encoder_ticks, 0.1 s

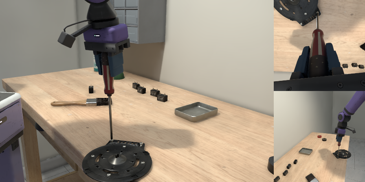R joints -21 19 -4 125 14 30 124, 696 101 201, 9 13 -99, -88 47 -2, 27. Camera 836 -494 331, -12 95 -29, 99 13 1
1804,2267,2003,3465,2210,2386,3456,27

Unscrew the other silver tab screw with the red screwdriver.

1865,2276,2066,3454,2197,2412,3261,18
